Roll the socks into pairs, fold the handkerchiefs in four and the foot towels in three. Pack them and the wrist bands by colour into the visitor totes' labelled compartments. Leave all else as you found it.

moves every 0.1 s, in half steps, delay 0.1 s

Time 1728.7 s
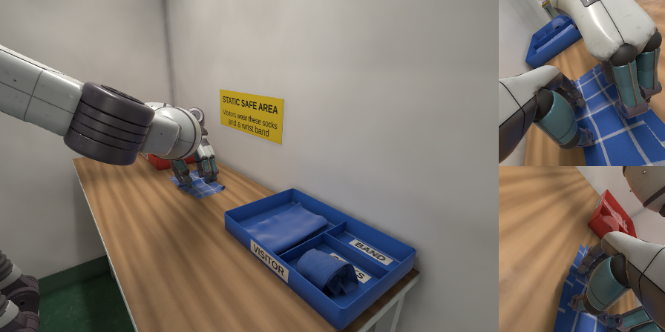C521 R437613497516598513441499581046t521525653i530591654m506591655e441528363 L453615514499600498441501581048t521476653i530408654m505409655e333551518

R500510500
R500506500 Lt501499500
R500504500
hold
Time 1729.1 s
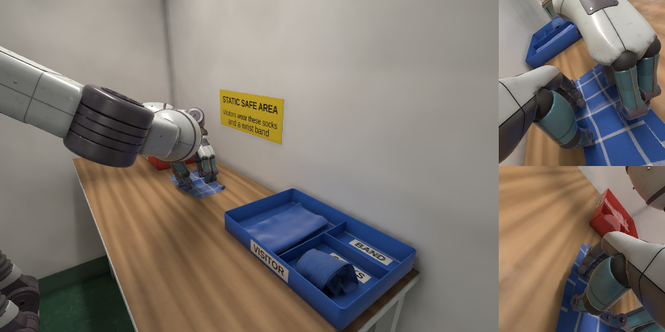C521 R437614497516598513441499581046t521525653i530591654m506591655e441528364 L453615514499600498441501581047t521476653i530408654m506408654e333551518

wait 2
L502498500
R500504500 L502500500m499499500
L502502500
R500504500 L500504500
R500506500 L500506500
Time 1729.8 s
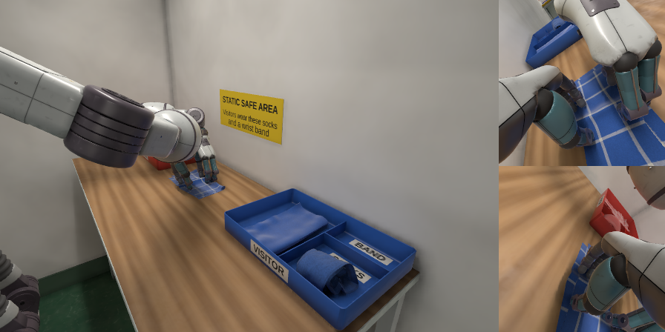C521 R437614498516598513441499581046t521525653i530591654m506591655e441529364 L454615514499600498441501581047t522475653i530408654m505408654e334551518

Lt499500500m501500500
hold
R502506500 L500506500500500500500
hold
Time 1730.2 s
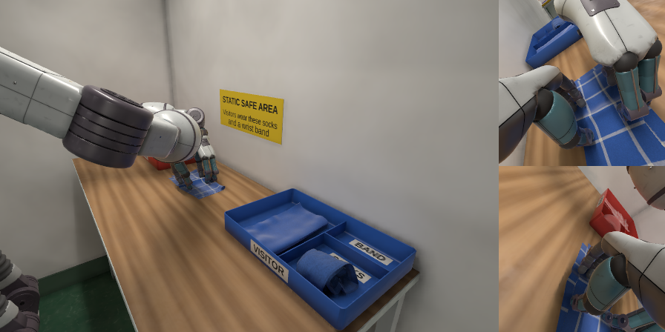C521 R437614498516598514441498581045t521525653i530590654m506591655e440529364 L454615514499600498441501581048t521476653i530408654m506408654e334551518

Rt501500500i501501501 Lt500500499
Lm500501500
hold
Lm499500500
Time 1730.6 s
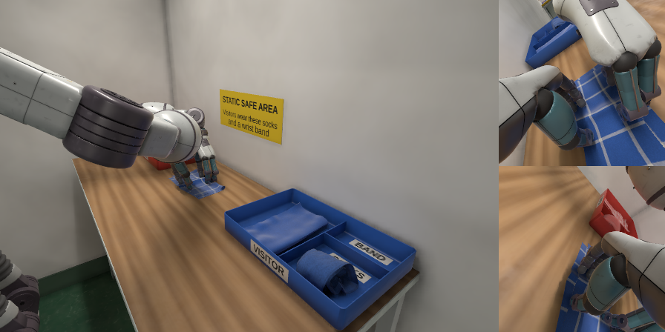C521 R437614498516598514441498581045t522525653i530590655m506591655e441529364 L454615514499600498441501581048t521476653i530408654m506408654e334551518

R500506502i500502500
R498506504 Lt500500501
R495506505 Li500500501m500500501
R495504507
R495504507i500504501
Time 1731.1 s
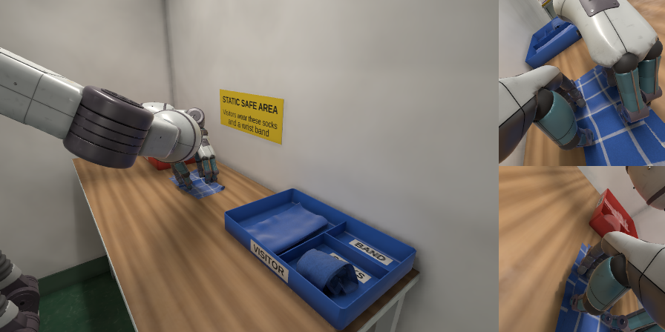C521 R436614498516598514441498581045t522525653i530589654m506591655e440529365 L454615514499600498441501581047t521476653i530408655m505408654e334551518

R495504507
R497506508i500504501
R497506508 Li500500499
R497504506i500504500
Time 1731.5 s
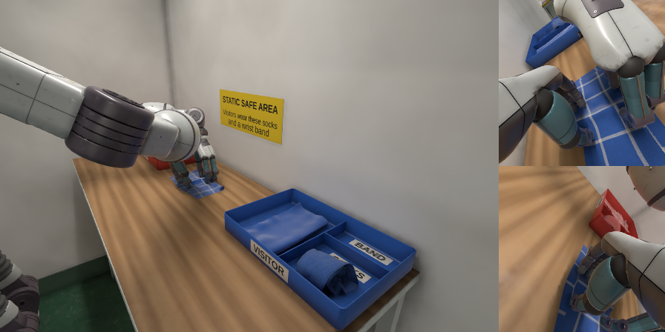C521 R435614500516598514441498581045t522525653i530590655m506591655e440529366 L454615514499600498441501581047t521476653i530408655m505409655e334551518

R495504505 Lm501499500
R495506505i500504500 L500504502
hold
hold
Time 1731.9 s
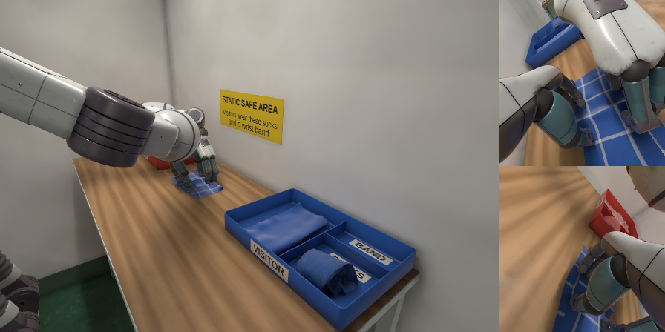C521 R434614501516598514441498581046t522525653i530591654m506591655e440530367 L454615514499600498441501581047t521476653i530408654m506408655e334551518

hold
Rt500496500i500506501m500504500
R502504498t499492500i501511501m500507500 Lt500501500m499500500
Rt500488500i501516500m500510500 L500506500
R502506496t500492500i501515499
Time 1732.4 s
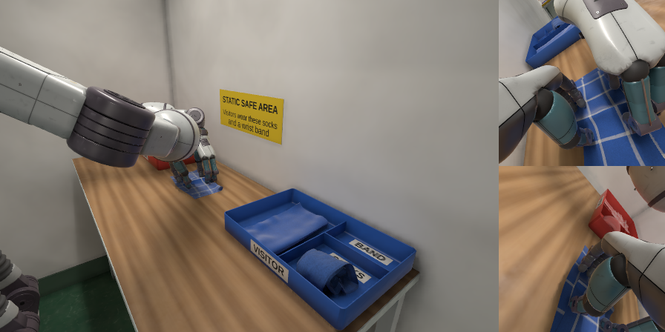C521 R435614501516598514441498581062t521517653i530601655m506598655e440530366 L454615514499600498441501581047t521476653i530408654m506408655e334551518

Ri500510499
R502504496m500502500
R504504497i500496500 L500504502
R504504497i500493500
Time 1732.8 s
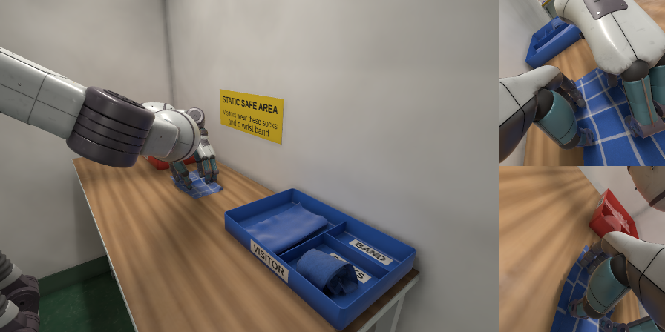C521 R435614500516598513441499581071t521514653i530610654m506602655e440530366 L454615514499600498441501581047t521476653i530408654m505408654e334551518

R504504497i500492500
R504504497t501499500i500494500 L498506502
R505506495i500495501
Lm501499500
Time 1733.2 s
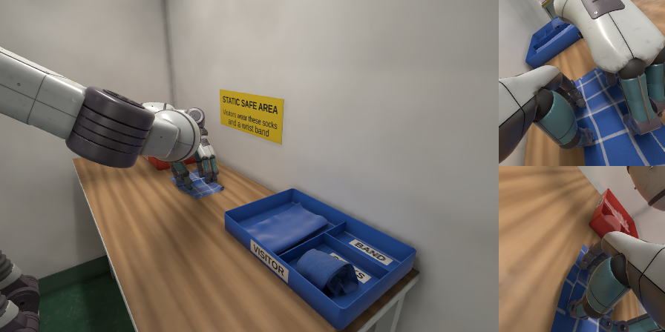C521 R436614500516598513441499581068t521514653i530603654m506602655e440530366 L454615514499600498441501581047t521476653i530408654m505408654e334551518

R503506494 L500504500
R505506495i500497500 L500506500
Lt500501500
Rt501499500
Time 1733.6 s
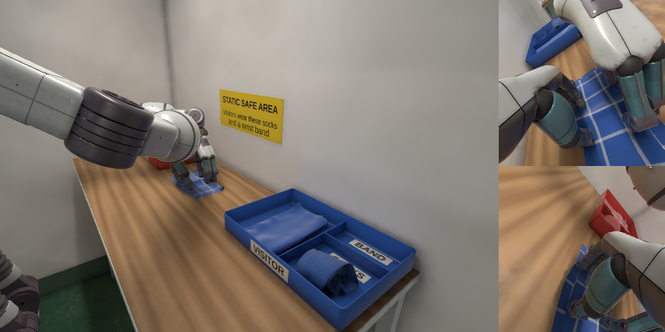C521 R436614499516598514441498581069t521513653i530602655m506602655e440530365 L453615514499600498441501581048t521476653i530408654m506408654e334551518

Ri500497500 Lm499500500
L500504502
hold
Lm500501500
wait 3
R502498498 L500502500
R502490498 L500500500
R506486503498500502500t500500501i500499499 L500498502
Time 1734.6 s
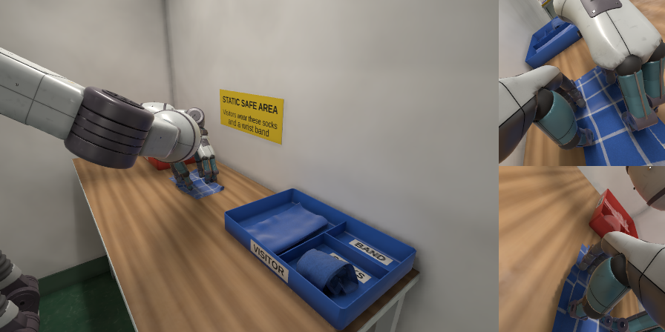C521 R436613499516598513441499581068t522513653i530600655m506602655e441529364 L454615514499600498441501581047t521476653i530408654m506409654e334551518

R505488505496500503500t500501500i500502499 L500496502
Ri500503500 L500496500
Rt499501500
R500500500500500502500 Lt500499500
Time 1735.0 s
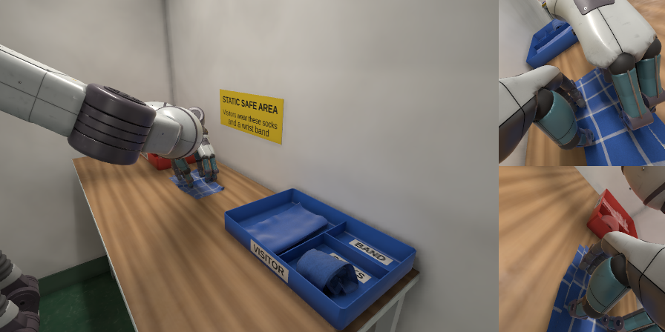C521 R437612499514598511441499581068t522514653i530602654m506602655e441528366 L454614514499600498441501581047t521476653i530408654m506409654e333551518

hold
hold
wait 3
L498504498
hold
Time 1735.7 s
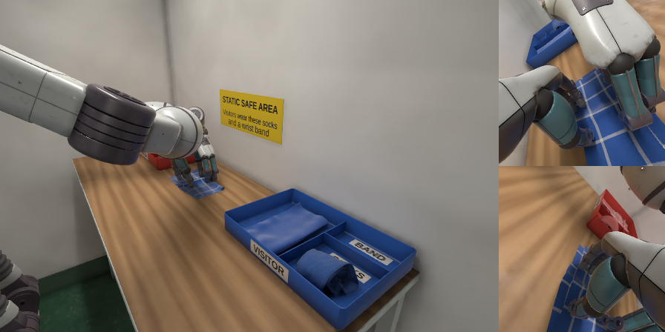C521 R437612499514598512441499581068t521514654i530602655m506602655e441528366 L454614514499600498441501581047t521476653i530408654m506409654e333551518

L498502500
hold
hold
R504502502498500504500t500503500i500496500m500496500 L500496500
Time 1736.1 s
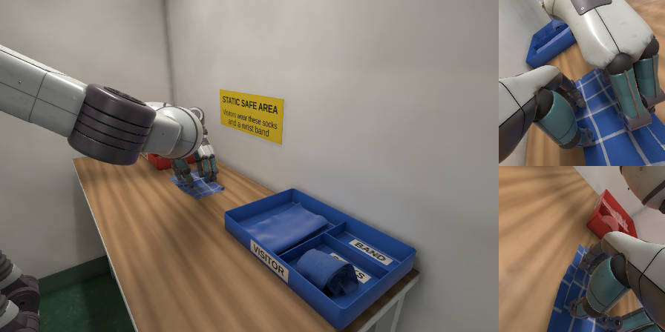C521 R437612499514598512441499581068t521514654i530602655m506602655e441528366 L453614514499600498441501581047t521475653i530408654m506409654e333551518

R507502505493500507500t500506500i500493500m500494500 L502492498
R511502507491500509500t500509500i500495500 L502492498
R511500509491500509500t500504500i500495500m500494500
R509504509493500509500t500503500i500495500m500495500 L500502498500500502500
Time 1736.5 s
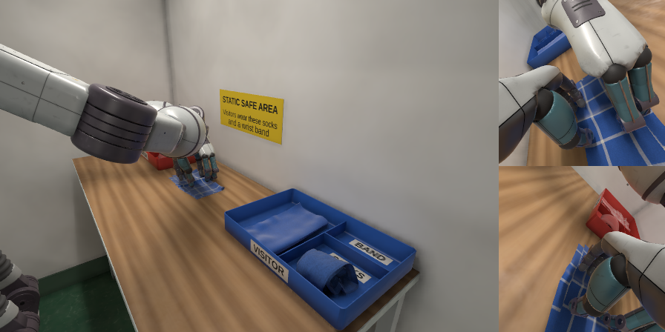C521 R438612500509599507441499581056t521521654i530597655m506597655e441529370 L454613513499600498441501581047t521475653i530408654m506409654e333551519

R507504507493500507500t500501499i500498500m500499499
R505506505495500505500t501512498i500493499m500496499 L502500496
R504506502496502503500t500502500i500499500m500499500
Rt500504500i500496500m500497500
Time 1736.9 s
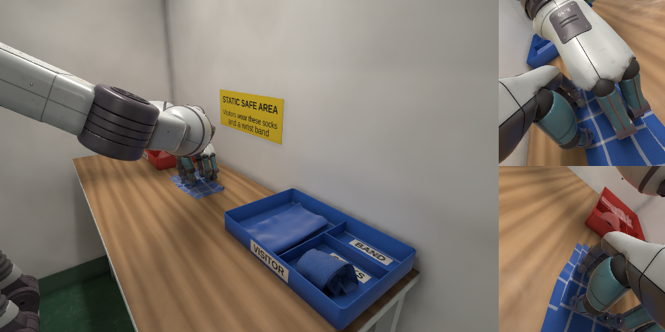C521 R439613501503600503441499581043t522527652i530590654m506592654e440529374 L454613513498600498441501581047t521475653i530408654m506409654e334551518

R502502500t499496500i500502500m500501500
Rt500497500
Ri500502500m500501500
hold
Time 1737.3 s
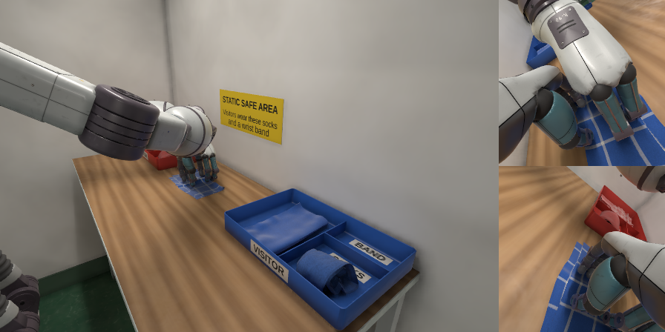C521 R440613501503600502441500581047t521524653i530592654m506592654e440529374 L454613513498600498441501581047t521475653i530408654m506409654e334551518

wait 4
L500498500
hold
hold
hold
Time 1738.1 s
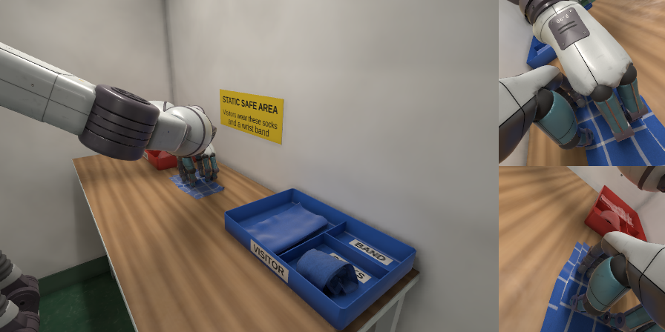C521 R440613501503600502441500581047t521524653i530592654m506592654e440529374 L454613513498600498441501581047t521475653i530408654m506409654e334551518

R500506500 L500508498498500502500
R500510500 L498512498
L498510498
hold
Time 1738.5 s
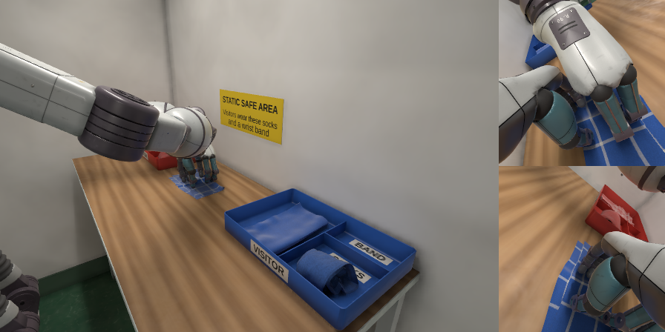C521 R440614501503600502441500581047t521524653i530592654m506592654e440530375 L454614513497600497441501581047t521475653i530408654m506409654e334551518

hold
hold
L500502500
R500506500 L500506500
R500510500 L500510500
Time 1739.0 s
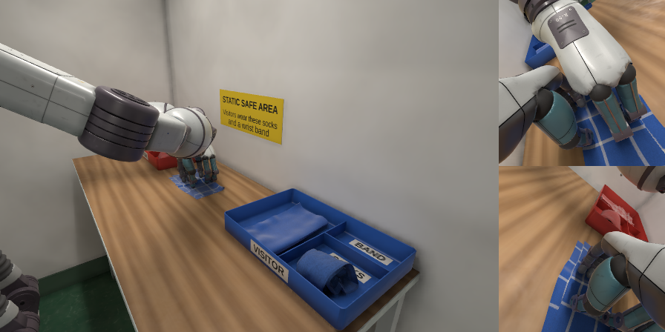C521 R440614501503600502441500581047t521524653i530591654m506592654e439530375 L454615513497600497441501581047t521475653i530408654m506409654e334551518

R500512500 L500512500
R500514500 L500514500m500499500
Lt500501500
Ri501501501
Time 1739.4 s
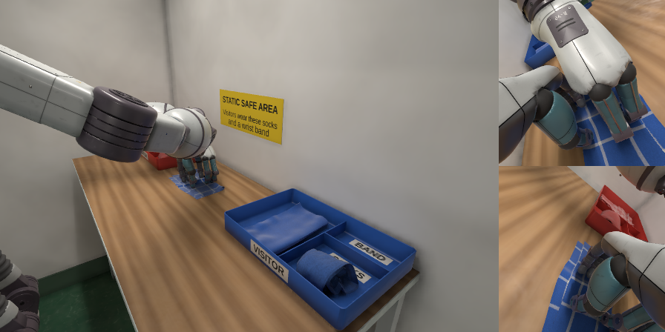C521 R439614502503600503441499581048t521523653i529591654m506592654e439530375 L454615512497600497441501581047t521476653i530408654m506409654e335551517

R502512498t500501500i501502501 Lm500499501
L500512500t501500500
Rt501501501
Rt501501501
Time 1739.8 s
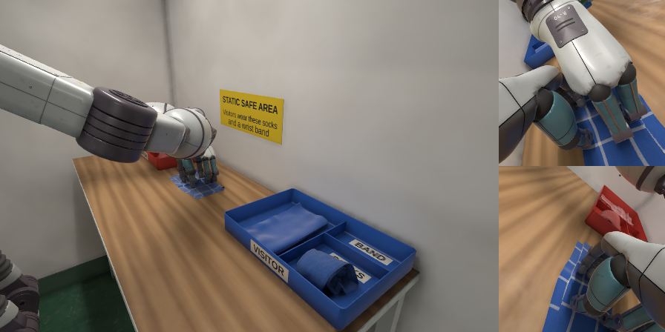C521 R439614501503600503442499581047t521524653i530591654m506592654e439530375 L454615512497600498441500581047t520476653i530408654m506409654e335551517

Ri501503501 Lt502500501
Rt501501500
R502512500500498500500 Lt502499501m501498502
L500510502
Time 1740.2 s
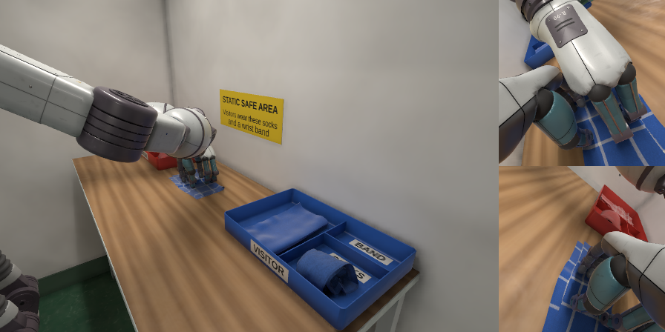C521 R439614501503600503441499581047t521524654i530591655m506592654e439530375 L454615512497600498441500581047t521476653i530408654m506409654e335551517

R500510500 L500510502500500502500m500497501
Lt502499500m500497501
Lt502500500
L500508502
hold
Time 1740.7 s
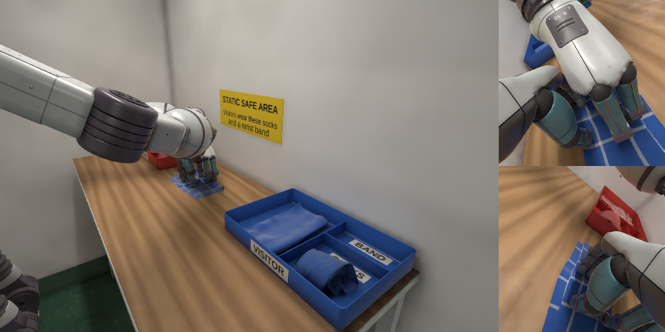C521 R439614501503600503441499581047t521524653i530591655m506592654e439531375 L454615512497600498441500581047t522476654i530408654m506409654e335551517

Rt501500500 Lm499497502
Ri500503500
L500510500
hold
Lt499500500m500496501
hold
R500514500 L500514502
hold
Ri500501500 L500516500t499500499
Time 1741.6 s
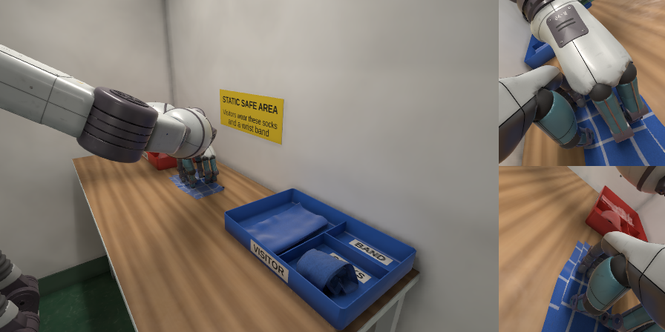C521 R439614502503600503441499581048t522524653i530592655m506592654e439530375 L454615512497600497441500581047t522475654i530408654m506408655e335551517

R502516500 Lt499501499
hold
Ri500501501 Lt499500500
L500516502500500502500
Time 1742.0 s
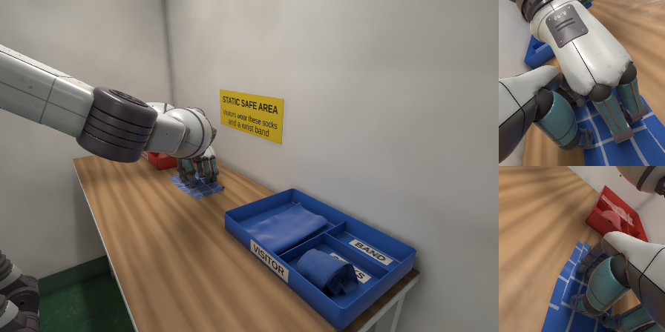C521 R439614502503600503441499581048t522524653i530592655m506592654e439530375 L454615512498600497441501581047t522476653i530408654m506408654e335551517

hold
Rt500501499
Ri499501500 Lt498500501
Lm499496502
hold
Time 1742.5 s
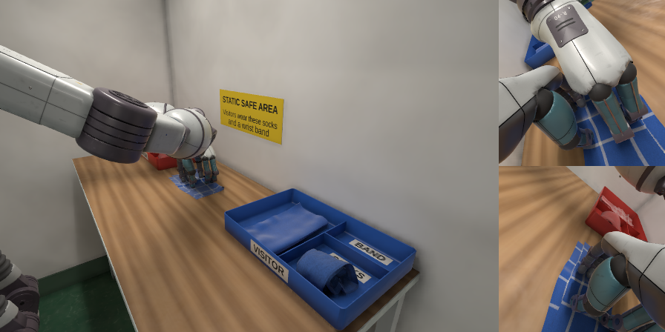C521 R439614502502600503441499581047t521524652i529591654m506592654e439531375 L454615512497600497441500581047t521476653i530408654m506408654e335551517

hold
Rt501501501i500502501
L502516502
L502514502
Ri501502500 Lm500496502
hold
Lt499501499
Rt500499500 L500516500m500496501
hold
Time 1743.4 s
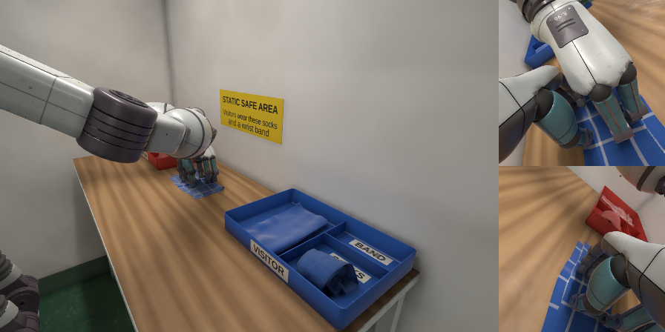C521 R439614502503600503441499581047t522525653i530592655m506592654e439531375 L454615512497600497441501581047t521476653i530408654m506408655e335551517

hold
R502514498
hold
Rt499499500 Lm500496502
Rt499501500i500499500m500499500 Lt500500501
Rt499505500i500495500m500495500
R502516500t500508500i500492500m500492500
Rt500511500i500489500m500490500 L500516502
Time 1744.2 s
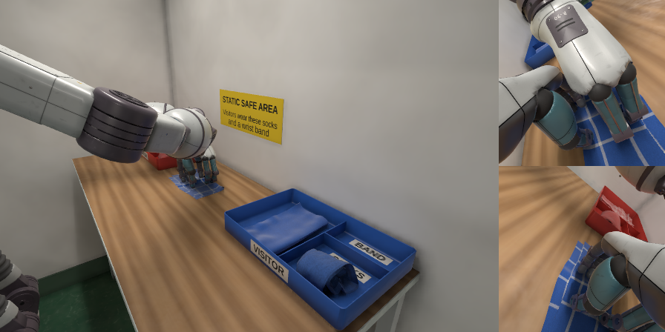C521 R439614502503600503441499581043t521526653i530590655m506589654e439531375 L454615512498600497441501581047t521476653i530408654m506408654e335551517

Rt500511500i500488500m500489500
R500518498t500508500i500493500m500498500 L500518500
Rt501511497i500493498m500497499
R500516498t503524492i499486495m500492497 L500516500
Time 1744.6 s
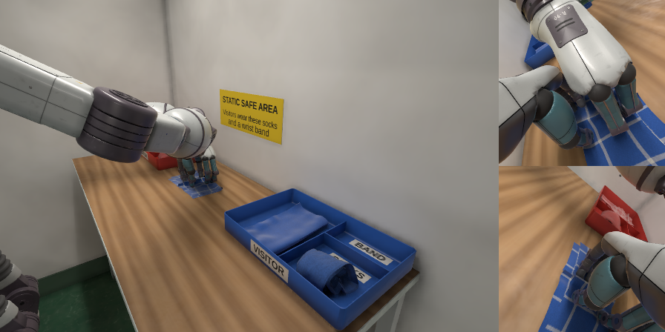C521 R439614502503600503441500581024t521535654i530578655m506580654e439530375 L454615512497600498441500581047t521476653i530408654m506408654e335551517

Rt504532488i499482493m500488496
R502512500t503522492i500486495
R502512498
R502514498m500496499
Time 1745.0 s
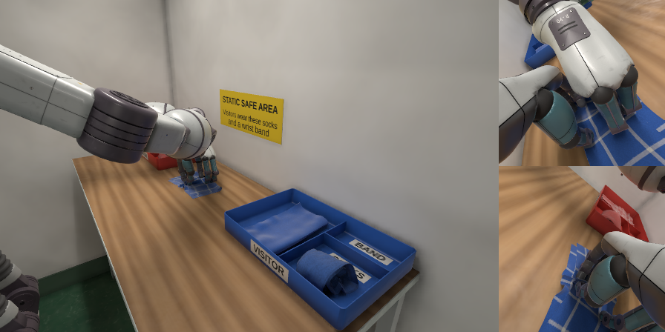C521 R439615502503600503441499581000t523551649i530570651m506571651e439531375 L454615512497600498441500581047t522475653i530408654m506408654e335551517

Rt501514495i500489497 L500514502
R500516498t501511497i499491498m500497500
R500518498t500508498i499492498m500498500 L500516500
Rt500505499i500495499m500499500 Lt498501500
R502518498t500502500i500497500m500500501
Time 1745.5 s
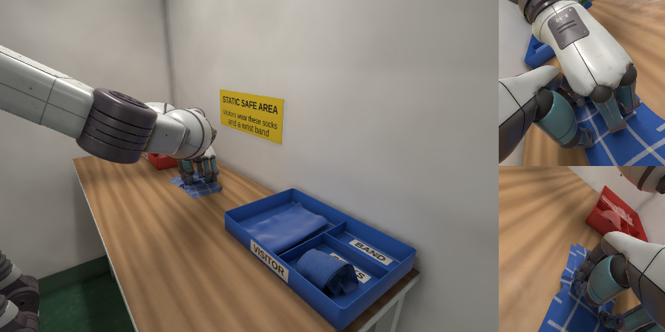C521 R439615502503600503441499581000t523551650i529570652m506570652e439531375 L454615512497600497441501581047t522475653i530408654m506408654e335551517

Rt500499501i500499501 L500518502
Rt499498501i500501501m500501501 Lt498502500
Rt500497501
L500516500
Rt500496501i500503501m500501501
R502516496
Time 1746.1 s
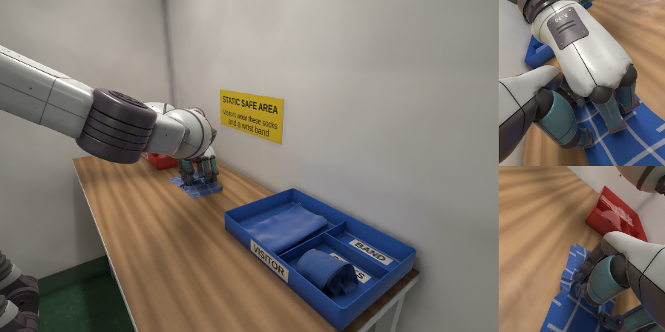C521 R439615502503600503441499581002t522548651i529569653m506571654e439531375 L454615512498600497441501581047t521476653i530408654m506408654e335551517

Rt499495502
hold
hold
hold
R502518498 L500514502
L500516502
hold
R502516498
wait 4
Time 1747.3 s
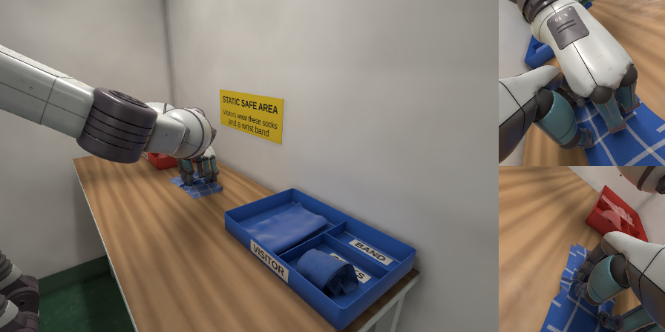C521 R439615502503600503441499581002t522548652i529569653m506571654e439531375 L454615512498600497441501581047t521476653i530408654m506408654e335551517

hold
R502518498
hold
L500518502
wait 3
L500516502
R502516496 Lm500497502
hold
hold
R502518498 Lt499502499
hold
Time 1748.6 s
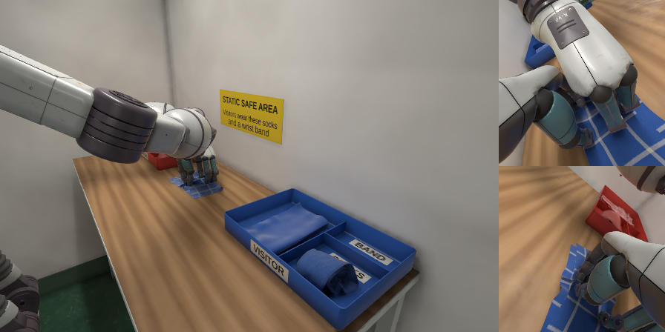C521 R439615502503600503441499581002t522548652i529569653m506571654e439531375 L454615512498600497441501581047t521476653i530408654m506408655e335551517

R502516498
Lt500500501
Lt501499501
L500518500
Lt501499500
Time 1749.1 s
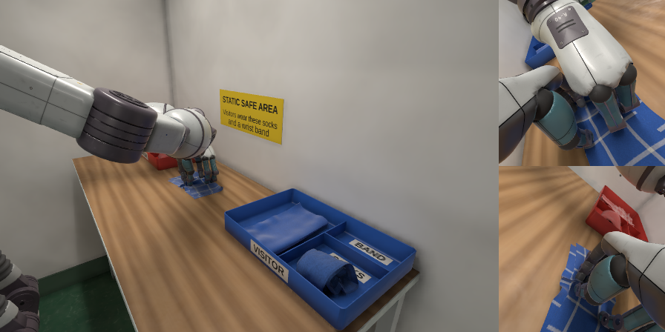C521 R439615502503600503441499581002t522548652i529569653m506571654e439531375 L454615512498600497441501581048t521477653i530408654m506408655e335551517

R502518498 L500516502t501498500
Lm500496501
hold
L500518500
R502516498 L500516500
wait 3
Lm499497502
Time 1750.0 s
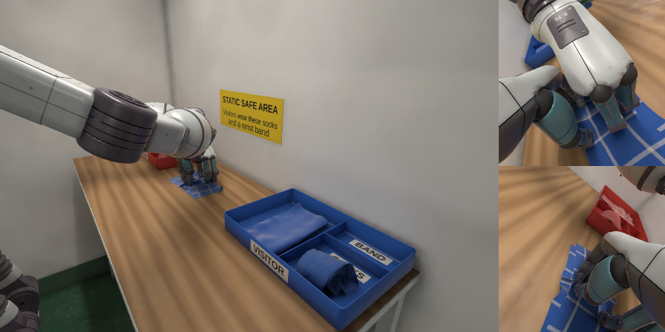C521 R439615502503600503441500581002t522548652i529569653m506571654e439531375 L454615512498600497441501581047t521476653i530408654m506408654e335551517

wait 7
Lm500497501
hold
hold
L500514500
hold
hold
hold
Lm499498502
hold
L500516500
L500516502
Lm500497502
hold
L500514502
hold
hold
Lt500501500
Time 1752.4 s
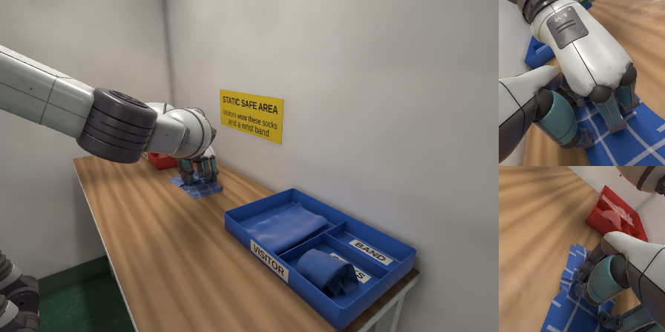C521 R439615502503600503441500581002t522548652i529569653m506571654e439531375 L454615512498600497441501581047t521476653i530408654m506408654e335551517

hold
Lm500497501
L500516502
hold
L500514502
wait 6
Lt499501500
hold
hold
hold
L500516500
hold
L500514502
hold
hold
hold
hold
Lt500501501
hold
hold
hold
hold
hold
Lt500502500
hold
hold
hold
Lt500501499
hold
hold
hold
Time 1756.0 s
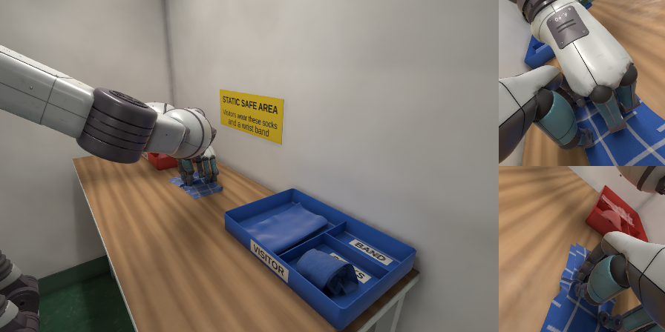C521 R439615502503600503441500581002t522548652i529569653m506571654e439531375 L454615512498600497441501581048t521476653i530408654m506408654e335551517

hold
hold
hold
Lt500500501
hold
hold
Lm500498502
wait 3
L502508502
L500512502
hold
hold
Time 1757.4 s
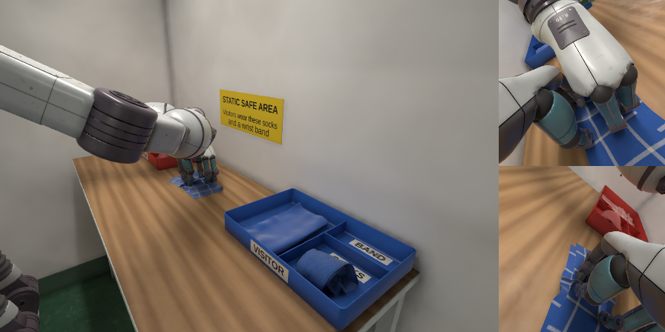C521 R439615502503600503441500581002t522548652i529569653m506571654e439531375 L454615512498600497441501581048t521476654i530408654m506408655e335551517

hold
Lt500495500i500502501m500504500
Lt500492500i500506501m500508500
Lt500489499i500509500m500511499
L500510502t500488500i500510500m500511500
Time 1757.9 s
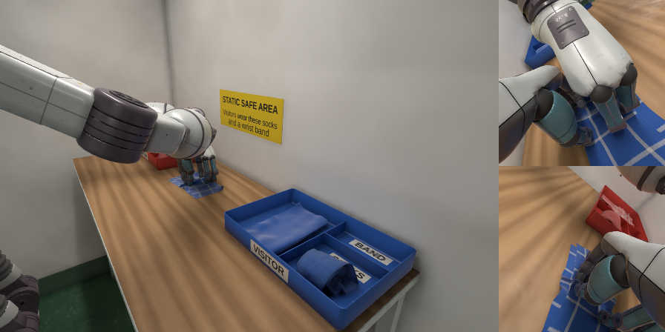C521 R439615502503600503441499581002t522548652i529569653m506571654e439531375 L454615512497600497441501581035t521470654i530414655m506416654e335551517

Lt500489500i500510500m500505500
Lt500497500i500506500m500504500
Lt500497499i500505499m500504500
Lt500495499i500504499m500501500
